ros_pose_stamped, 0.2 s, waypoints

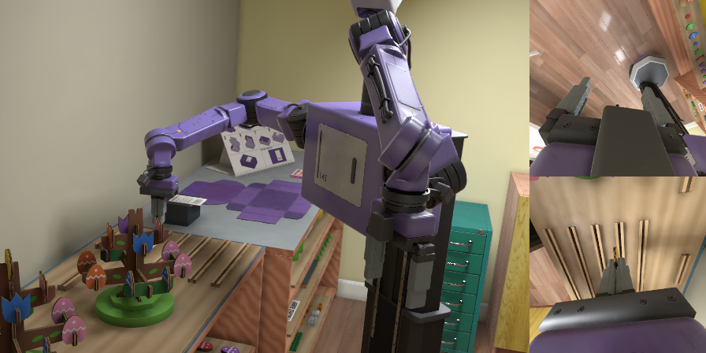R 407 -448 939, 0 0 -100, 82 -58 0, 5. L 332 483 1150, 0 0 -100, 0 -100 0, 94. Base. Camera 922 1194 1560, -44 -86 -27, -90 44 6
right_pose: {position: {x: 0.4067, y: -0.4479, z: 0.9387}, orientation: {x: 0.888, y: 0.461, z: 0.001, w: 0.001}}
right_gripper: {position: 0.0054}
left_pose: {position: {x: 0.3322, y: 0.4832, z: 1.1495}, orientation: {x: -1.000, y: 0.000, z: 0.000, w: 0.000}}
left_gripper: {position: 0.0940}
base: {forward: 0.0000, left: 0.0000, turn_left: 0.000}

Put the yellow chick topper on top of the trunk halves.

right_pose: {position: {x: 0.4353, y: -0.3997, z: 0.9859}, orientation: {x: 0.850, y: 0.527, z: -0.001, w: 0.002}}
right_gripper: {position: 0.0000}
left_pose: {position: {x: 0.3330, y: 0.4832, z: 1.1493}, orientation: {x: -1.000, y: 0.000, z: 0.000, w: 0.000}}
